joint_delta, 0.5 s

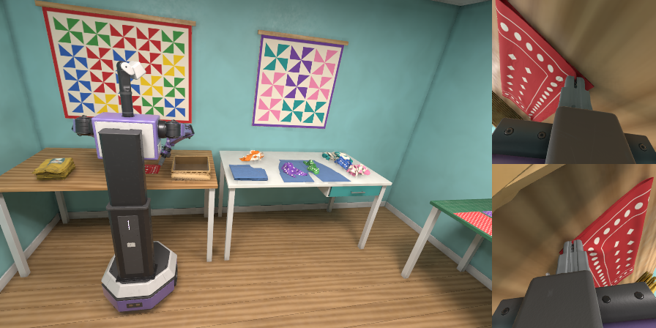R joints 75 20 67 56 106 80 -73, 503 -88 20, -38 39 -84, -84 22 49, 2. L joints 74 33 67 50 104 90 -91, 522 247 20, -36 -40 -84, 84 26 -48, 2. Torso joints 834. Base. Camera -1434 -418 881, 90 -19 -39, -17 -98 9

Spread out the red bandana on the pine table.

R500498500496500503498512 L499491498483500512492512 B500500500
